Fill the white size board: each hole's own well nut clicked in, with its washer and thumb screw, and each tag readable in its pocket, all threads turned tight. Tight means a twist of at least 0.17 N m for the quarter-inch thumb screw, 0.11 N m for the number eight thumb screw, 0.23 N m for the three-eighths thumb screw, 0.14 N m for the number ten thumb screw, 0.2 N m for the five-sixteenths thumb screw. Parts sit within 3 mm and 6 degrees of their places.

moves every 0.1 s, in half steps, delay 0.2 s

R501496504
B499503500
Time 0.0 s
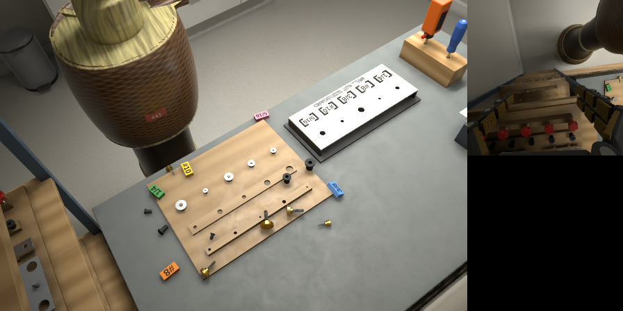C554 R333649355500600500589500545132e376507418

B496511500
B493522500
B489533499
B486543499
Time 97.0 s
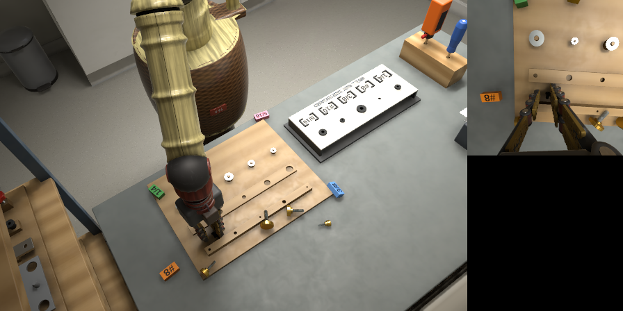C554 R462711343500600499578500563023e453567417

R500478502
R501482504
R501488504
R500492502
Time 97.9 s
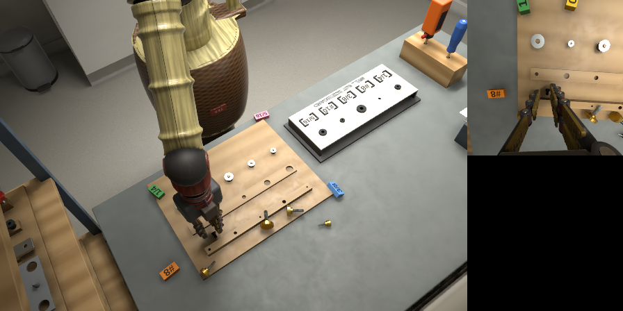C554 R462706343500600499578500563023e453564419

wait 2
R503500504
R505506503500502500500
R507512505
R505516505500504500500
R505518507
R505518505500504500500
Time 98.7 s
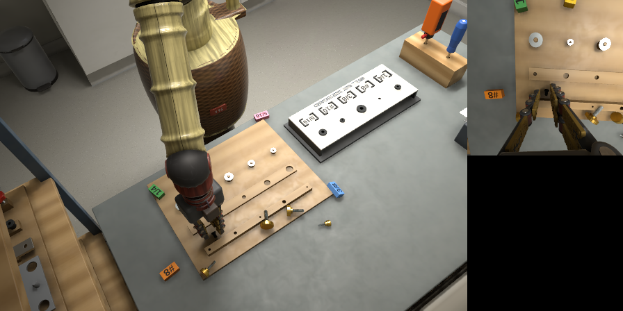C554 R463708343500600500578500562023e453565418

R503512504
R500508502
hold
hold
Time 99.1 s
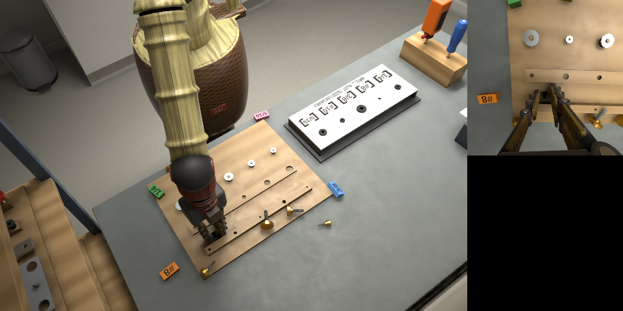C554 R463712343500600500580500560023e454567417

hold
R501496504500500500477
hold
hold
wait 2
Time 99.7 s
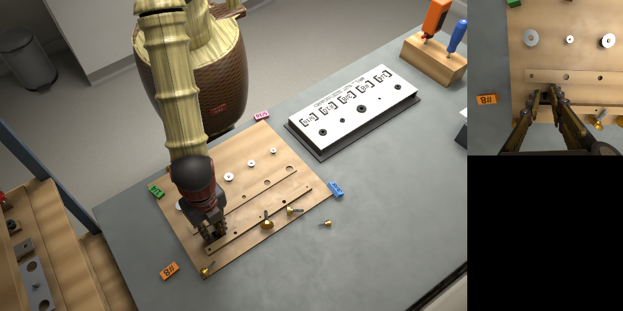C554 R463713344500600500580500560023e454567416

hold
hold
hold
hold
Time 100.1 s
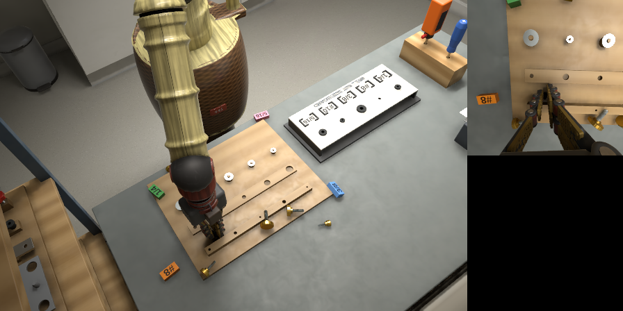C554 R463713344500600500580500560008e454567416

hold
hold
hold
R500496502500500500517
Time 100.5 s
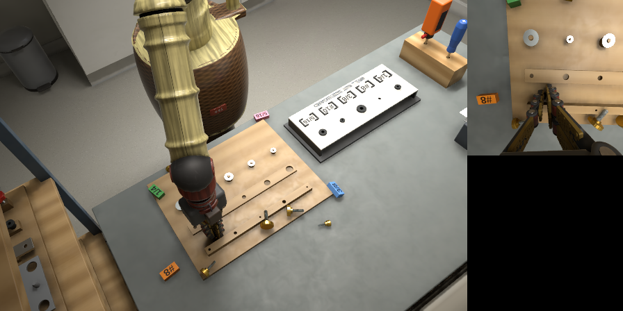C554 R463713344500600500580500560005e454567416

hold
hold
hold
hold
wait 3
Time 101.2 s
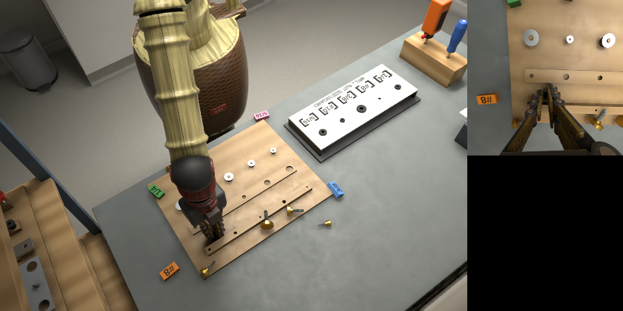C554 R463713343500600500580500560013e454567416

hold
R500492502
R500484502
R500478502
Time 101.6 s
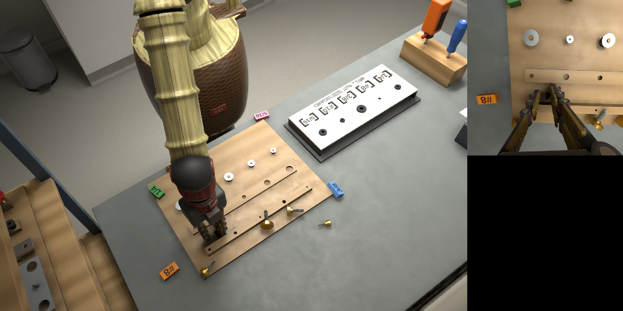C554 R463713343500600500580500560023e454567416

R501476504
R501476504
R500478502
R500482502
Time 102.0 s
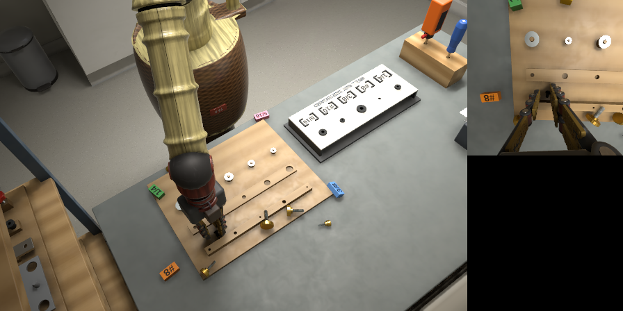C554 R463710344500600500580500560023e454566418

R500488502
hold
hold
hold
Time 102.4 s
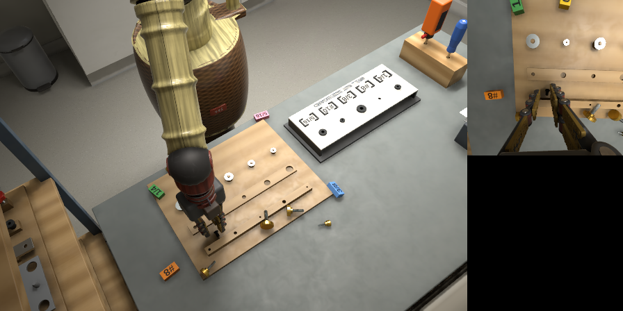C554 R463707344500600500580500560023e453564419

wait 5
R503500504
R503506506498502500500
R505512505498504500500
R505514505500506500500
R505516505
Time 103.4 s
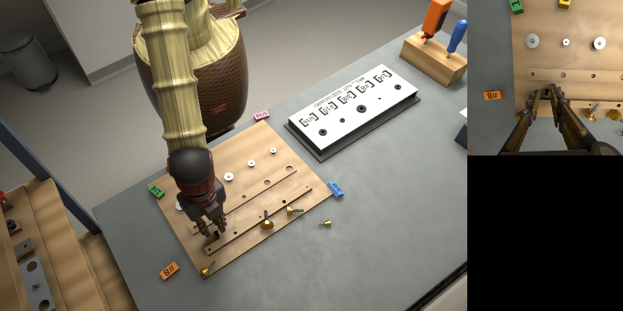C554 R464707344500600500580500560023e454564419

R503518506500504498500
R503514506
R501508504
hold
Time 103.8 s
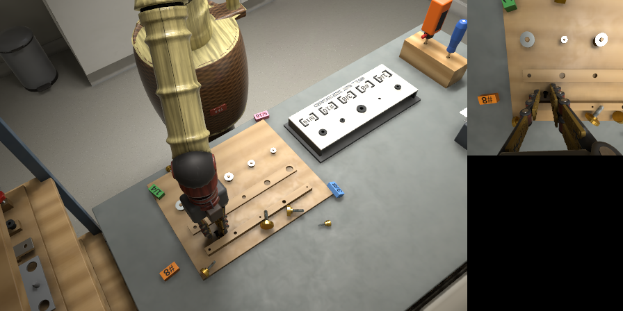C554 R465711344500600500582500557023e454566417

hold
R500496502498500500477
hold
R500496502
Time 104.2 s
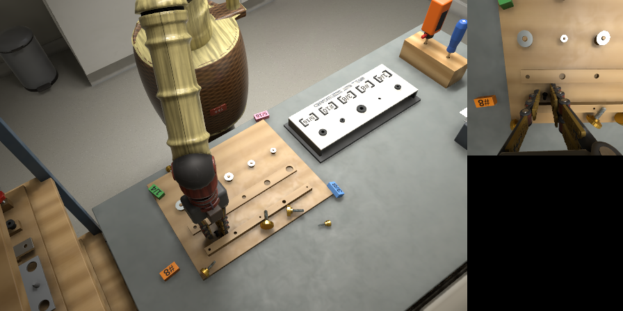C554 R465713345501600500582500557023e454567417

hold
hold
hold
hold
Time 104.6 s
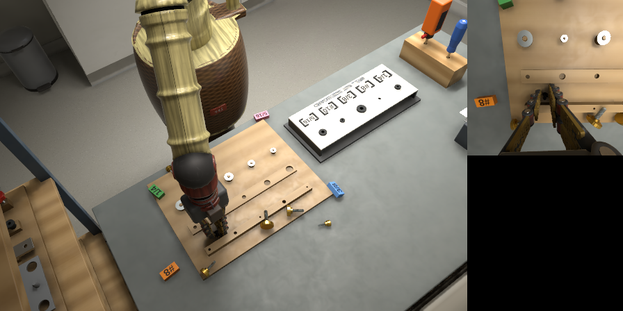C554 R465713345500600499582500557013e454567417

hold
hold
hold
R500496502500500500517
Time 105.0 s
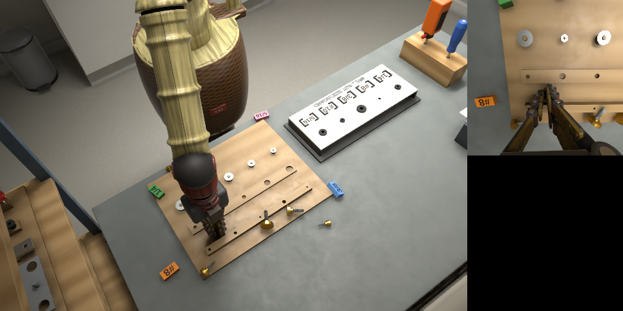C554 R465713344500600499582500557005e454567417

hold
hold
hold
hold
hold
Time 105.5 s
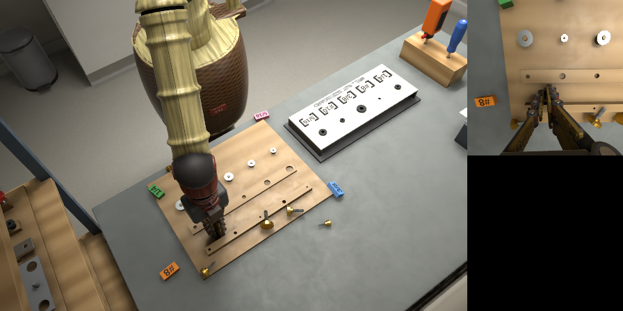C554 R465713344500600499582500557005e454567417

hold
hold
R500494502
R500490502
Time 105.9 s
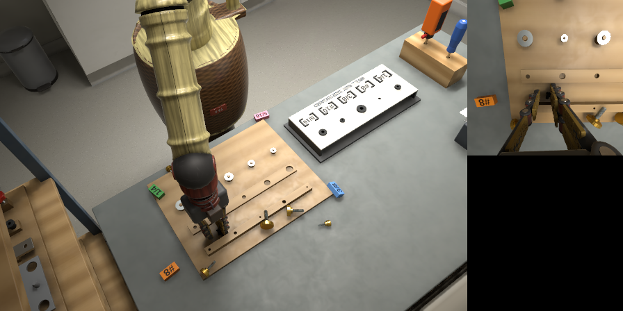C554 R465713344500600499582500557023e454567417

R500484502
R501480504
R501478504
R501476504
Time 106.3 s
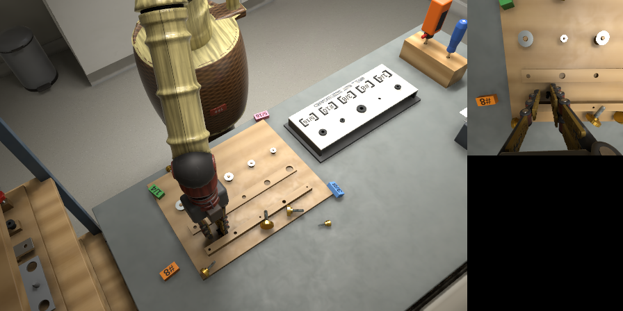C554 R465712344500600499582500557023e454566418

R500478502
R500482502
R500488502
hold
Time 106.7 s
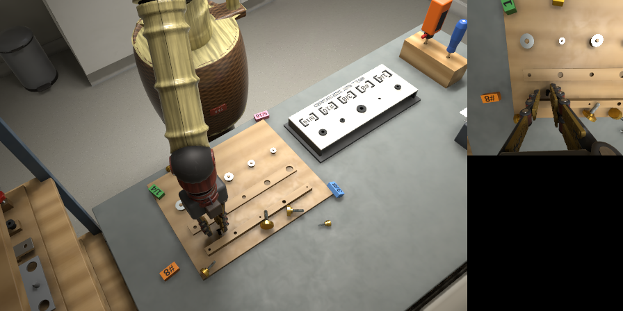C554 R465707345501600499582500557023e454564419

hold
hold
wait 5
R501500504500502502500
R503506506
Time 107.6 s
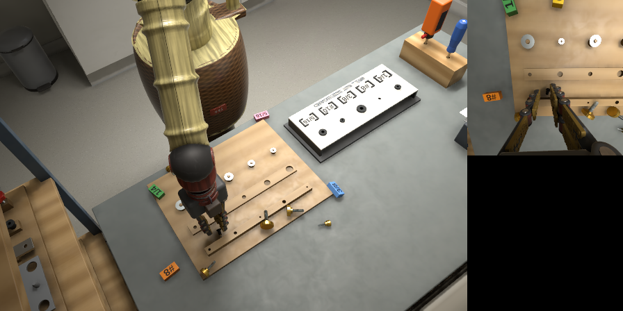C554 R465706344500600499582500557023e454563420

R507512507500504500500
R507516507500504500500
R505516507500504500500
R505516507
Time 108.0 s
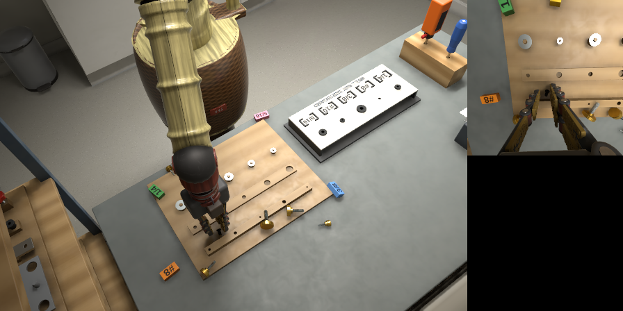C554 R466709345500600499583500555023e454564419

R503512506500502500500
R501508504
R500502500
hold
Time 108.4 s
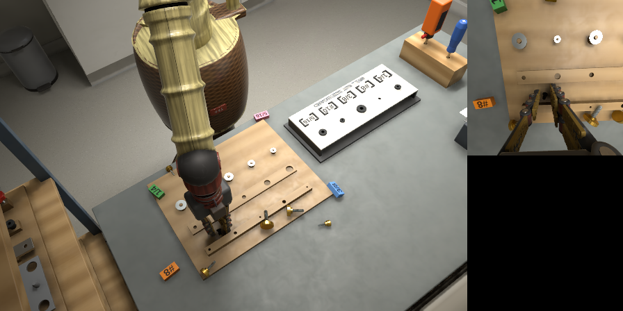C554 R466712346500600500584500554023e455566418

hold
R501496504500500500477
hold
hold
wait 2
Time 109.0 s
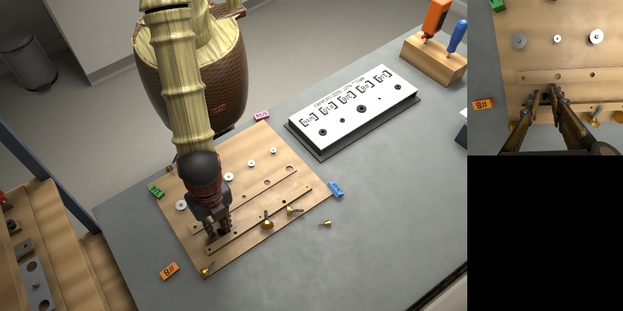C554 R466713346500600500584500554023e455567418

hold
hold
hold
hold
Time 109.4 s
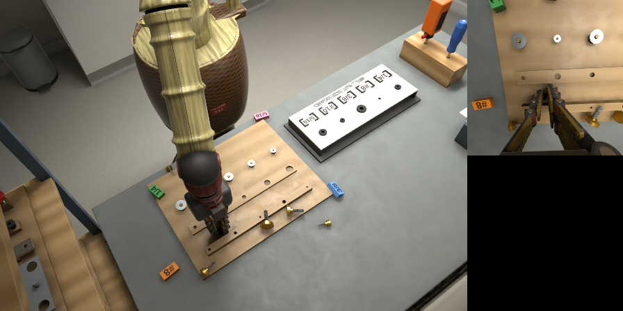C554 R466713346500600500584500554010e455567418

hold
R500494502
R500490502
R500484502
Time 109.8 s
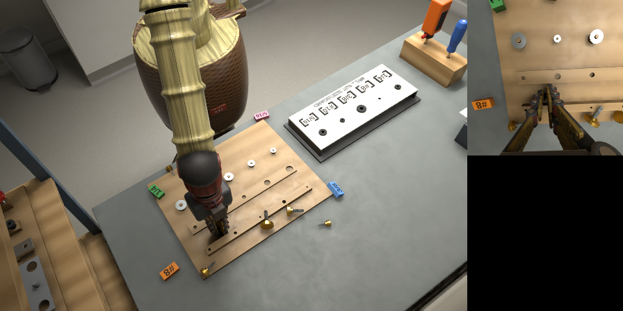C554 R466713346500600500584500554007e455567418

R499480504
R497476509
R497476519
R498478533
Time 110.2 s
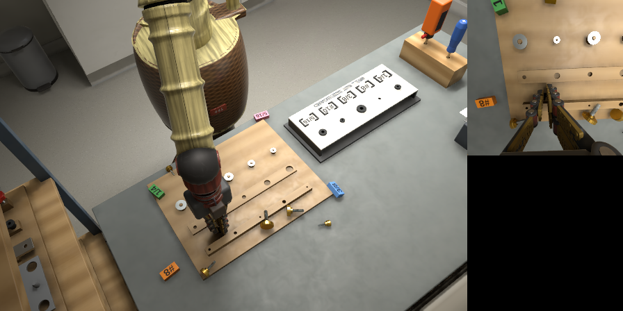C554 R466710346500600500584500554007e455565419

R495482552
R492486570
R490488585
R489492599
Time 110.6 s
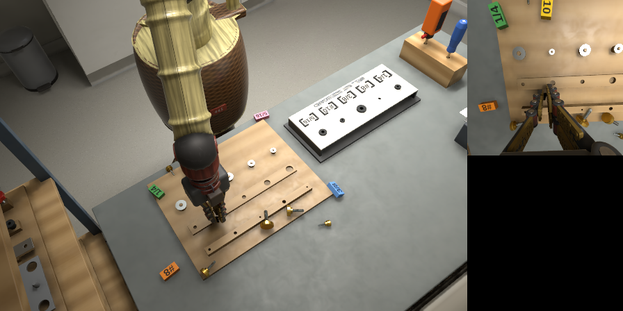C554 R465707353500600499584501554007e454560423

R488492606
R486498608502500500500
R485502604
R488510593
